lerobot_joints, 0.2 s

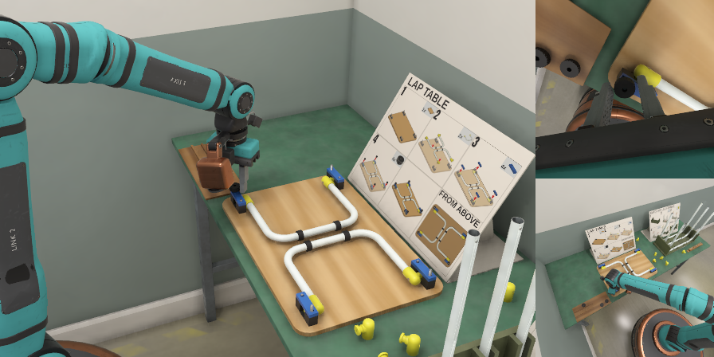R joints -23 3 118 0 59 162, 590 219 759, 0 -1 -100, 66 -76 0, 33. Camera 138 -903 1546, 36 76 -54, 90 -44 -1
{"j1.pos": -22.6, "j2.pos": 3.2, "j3.pos": 118.0, "j4.pos": -0.4, "j5.pos": 58.6, "j6.pos": 161.9, "grip.pos": 30}

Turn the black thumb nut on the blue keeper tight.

{"j1.pos": -22.7, "j2.pos": 3.2, "j3.pos": 118.1, "j4.pos": -0.4, "j5.pos": 58.6, "j6.pos": 126.4, "grip.pos": 31}
